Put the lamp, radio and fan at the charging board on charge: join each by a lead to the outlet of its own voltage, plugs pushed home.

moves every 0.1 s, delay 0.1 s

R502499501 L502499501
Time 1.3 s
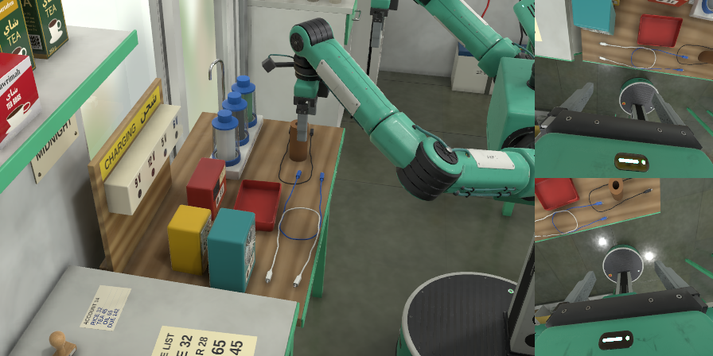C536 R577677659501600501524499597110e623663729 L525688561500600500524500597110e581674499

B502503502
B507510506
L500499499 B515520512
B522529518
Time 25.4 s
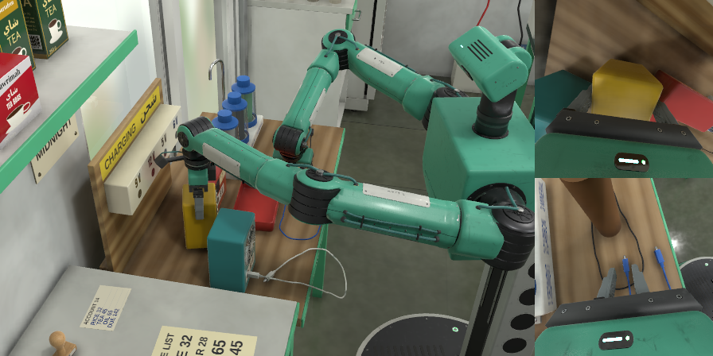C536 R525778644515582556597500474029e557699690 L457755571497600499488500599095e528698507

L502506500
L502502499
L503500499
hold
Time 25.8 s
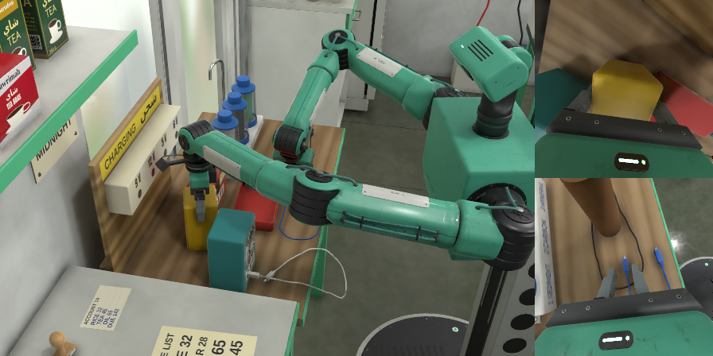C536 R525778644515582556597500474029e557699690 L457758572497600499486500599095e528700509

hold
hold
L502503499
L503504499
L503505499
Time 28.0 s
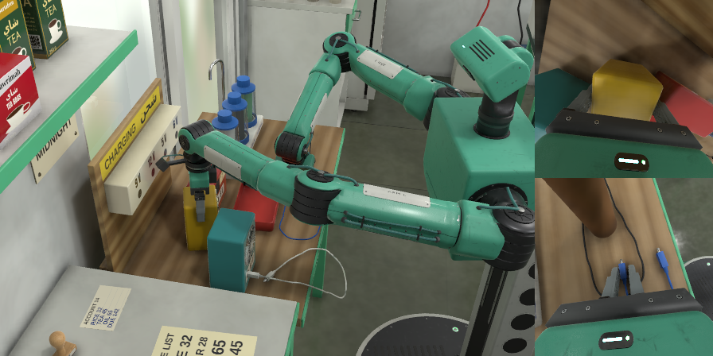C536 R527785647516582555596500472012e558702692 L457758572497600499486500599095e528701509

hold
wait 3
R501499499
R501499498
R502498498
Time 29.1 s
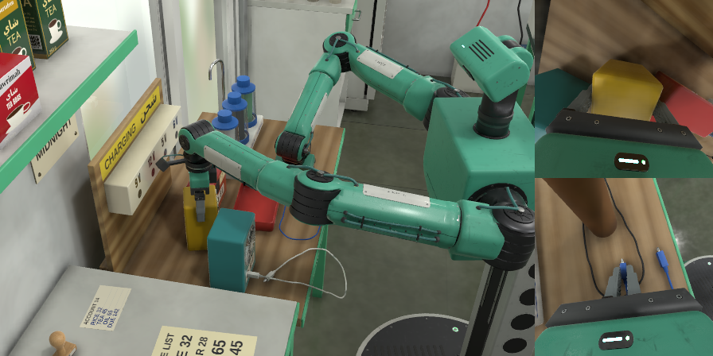C536 R527785646516582555596500472012e558702692 L457758572497600499486500599095e528700509

R499484496500497500500
R497478490500493501500
R494476485500488501500
R491479480501485502500
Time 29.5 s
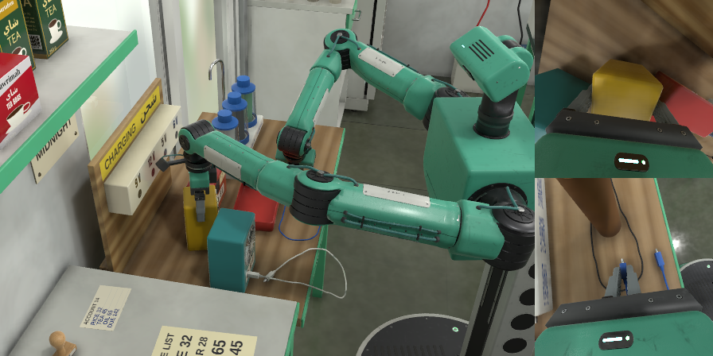C536 R526778644511582556598501479012e559700691 L457758572497600499486500599095e528700509

R490484478501483502500
R489488476500482502500
R489489476499482502500e489490486
R489490475499482503500
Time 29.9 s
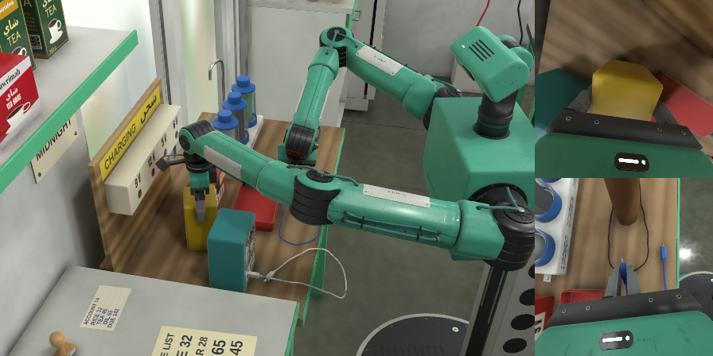C536 R521772634494582556600504505012e554696687 L457758572497600499486500599095e528700509

R489491476499482503500
R488492475499482502500
R488492474500482502500
R488493473499482503500
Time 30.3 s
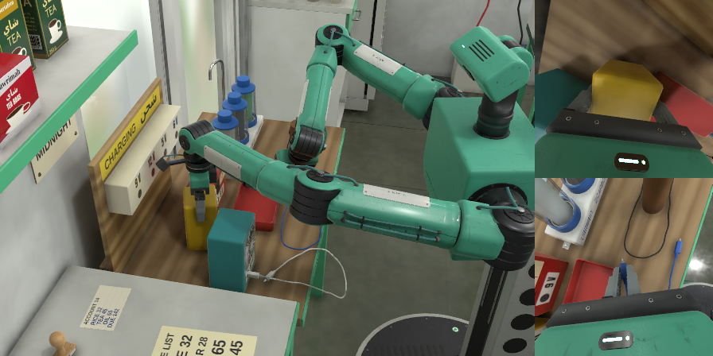C536 R516768624477583552595507531012e550692681 L457758572497600499486500599095e528700509

R488493474499482503500
R488494474498482502500
R487494473498481502500
R487495473498481502500e495495490
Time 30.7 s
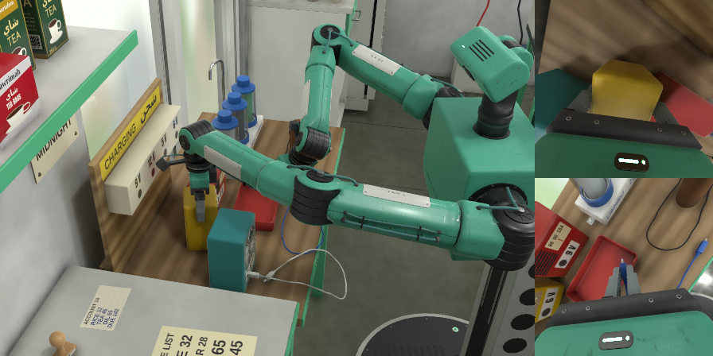C536 R510766613461582541583511555012e547690677 L457758572497600499486500599095e528700509

R488496474499482502500
R488497474498482502500
R488498474498482502500
R488499473498482501500
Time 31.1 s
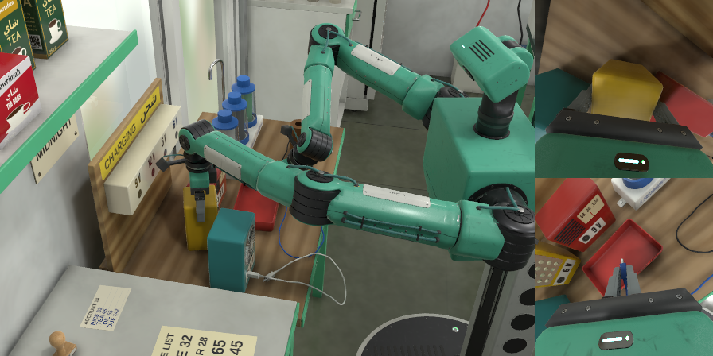C536 R504765602450582527564515575012e545688674 L457758572496600499486500599095e528700509

R488500472498482501500
R488500473498482501500
R488501474497482501500
R487502474497482501500
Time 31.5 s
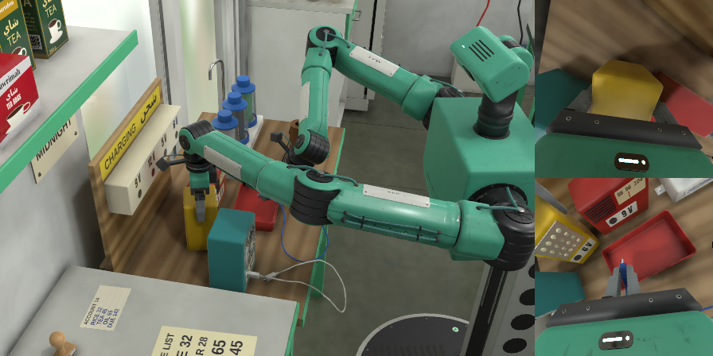C536 R499765590444582510542517589012e543689672 L457758572496600499486500599095e528700509

R488504474497482501500e497503497
R489506475498482501500
R490507475498482501500
R489509475497482501500
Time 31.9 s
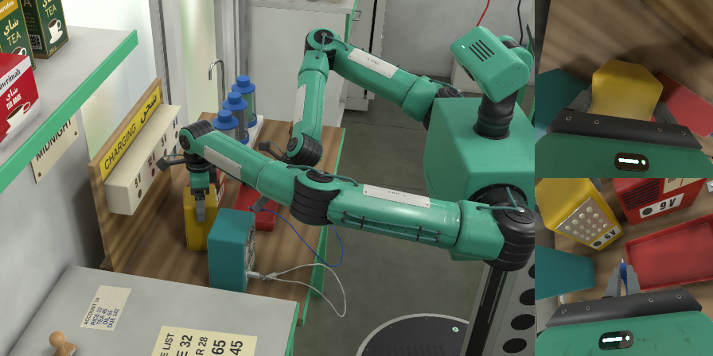C536 R493767580443582492517521596012e542690670 L457758572496600499487500599095e528700509

R489511476497482500500
R488513478498484500500
R487513481498487500500
R488513486498491500500
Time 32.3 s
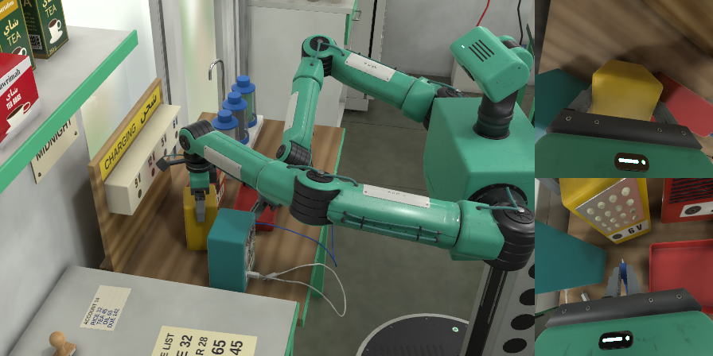C536 R488773570447581476492524597012e540694668 L457758572496600499487500599095e528700509

R490511492499495500500
R494506497
hold
hold
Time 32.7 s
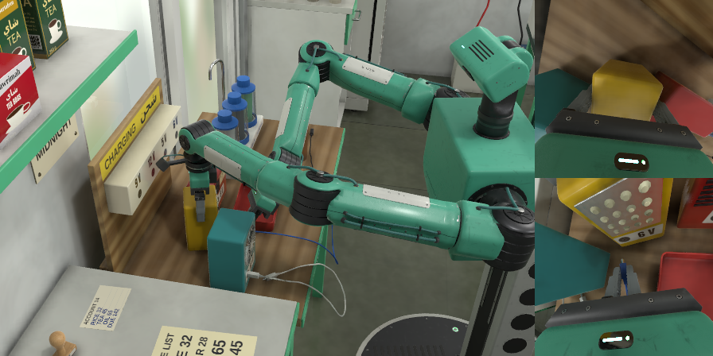C536 R484777567449581471486526596012e538698666 L457758572496600499487500599095e528700509

hold
hold
hold
hold
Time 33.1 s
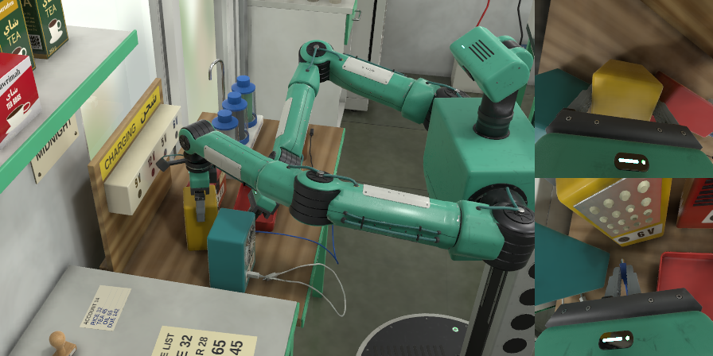C536 R484777567449581471486526596012e538698666 L457758572496600499487500599095e528700509

hold
R494499500
R486499502
R484500502500500501500
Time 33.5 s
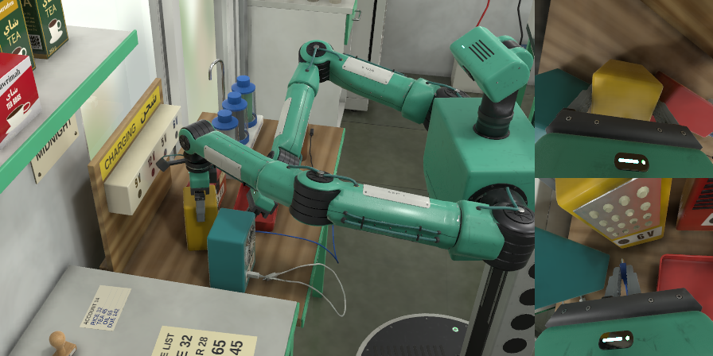C536 R482777568449581471486526596012e538698666 L457758572496600499487500599095e528700509

R486500502
R490499501
R493499499
R496499498
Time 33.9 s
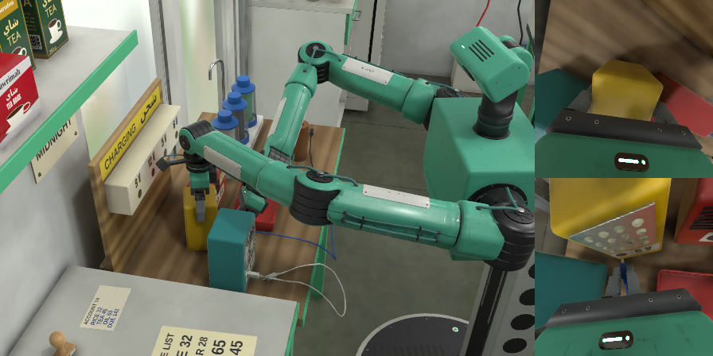C536 R476777568448580471486526596012e537698665 L457758572496600499487500599095e528700509

R497499499
R496499499
R496499499
R496499498
